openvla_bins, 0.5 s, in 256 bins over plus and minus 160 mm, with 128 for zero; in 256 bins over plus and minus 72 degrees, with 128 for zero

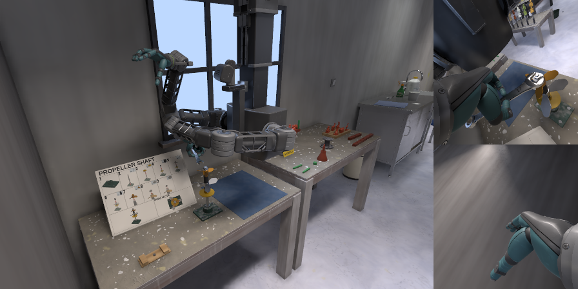R -257 -278 885, -29 82 -48, -36 -56 -74, 96, tips 15 -12 123, 21 106 124, 4 106 125, -13 107 122. L -111 70 1297, 5 92 39, -96 15 -24, 4, tips 17 -32 107, 18 -59 109, 6 -43 68, -10 -41 61. Base. Camera 851, -3 -93 -37

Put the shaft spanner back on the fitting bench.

128 128 128 128 128 128 255 128 128 128 128 128 128 128 128 128 128 128 128 91 131 70 127 95 114 0 128 128 128 128 128 128 128 128 128 128 128 128 128 128 128
